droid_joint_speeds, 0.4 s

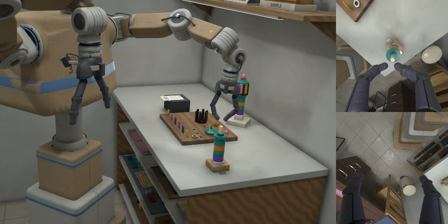R joints 135 40 -106 124 -83 35 81, 313 -266 354, 0 0 -100, 0 100 0, 126, tips 0 -74 146, 0 74 147. L joints 103 5 -136 39 -72 46 -50, 514 262 212, -7 -4 -100, 99 9 -8, 13, tips 0 13 143, 0 -17 146. Torso joints 536. Base. Camera 907 -1039 701, -41 85 -34, 89 44 5

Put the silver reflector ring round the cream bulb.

[0.00, 0.00, 0.00, 0.00, 0.00, 0.00, 0.00, 0.00, 0.000, 0.000, 0.000, 0.000, 0.000, 0.000, 0.05, -0.01, -0.03, 0.01, -0.03, 0.05, -0.01, 0.84, 0.000, 0.011, 0.005, 0.000, -0.002, 0.000, 0.000, 0.000, 0.000, 0.000]
